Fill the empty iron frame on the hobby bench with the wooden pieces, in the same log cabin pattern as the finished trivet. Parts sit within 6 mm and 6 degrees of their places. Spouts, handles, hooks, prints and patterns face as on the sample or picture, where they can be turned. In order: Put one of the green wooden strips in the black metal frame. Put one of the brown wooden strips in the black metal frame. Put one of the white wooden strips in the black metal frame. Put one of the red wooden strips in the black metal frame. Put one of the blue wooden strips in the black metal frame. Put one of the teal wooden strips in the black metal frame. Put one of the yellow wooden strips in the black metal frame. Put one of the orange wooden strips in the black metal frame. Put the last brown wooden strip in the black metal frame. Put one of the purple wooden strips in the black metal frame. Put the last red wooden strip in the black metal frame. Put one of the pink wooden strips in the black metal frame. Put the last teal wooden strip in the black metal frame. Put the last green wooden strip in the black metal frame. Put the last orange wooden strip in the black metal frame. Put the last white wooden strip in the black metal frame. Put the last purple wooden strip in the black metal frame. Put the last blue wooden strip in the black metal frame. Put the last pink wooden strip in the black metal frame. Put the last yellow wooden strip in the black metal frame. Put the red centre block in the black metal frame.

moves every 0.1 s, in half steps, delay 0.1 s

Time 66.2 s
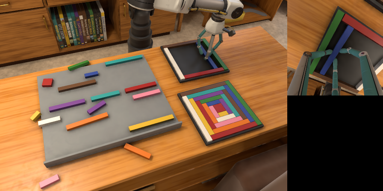C551 R583690464500600501404500471030t500482701i520512700m481512700e504595432

Rt500505499i499500500m500499500
Rt500502500i499500500m500499500
Rt500499500i501500500m499500500
Rt500499500
Rt500498500i503500500m498500500
Rt500498500i503501500m497501500
Rt500497500i504501500m496501500
Ri502501500m498501500
Rt500498499i499500500m501500500
Ri497499500m502499500
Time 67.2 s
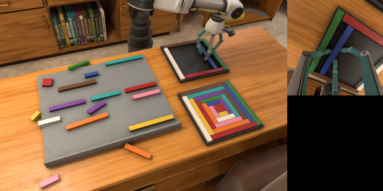C551 R583690464500600501404500471037t500478700i523514700m477514700e504595432

Rt500497500i497498500m503498500
R497496501502500492500t500498500
R496494500504500482500t500499500
R492492498507500470500t500501500
R489492499510498463500t500501500i499500500
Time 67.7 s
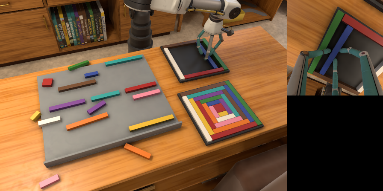C551 R583689464510599504405511471034t500476700i520512700m480512700e498596429

R489494499512498459500
R493494501512498459500
R505496504509500471500
R518496508
R528498511
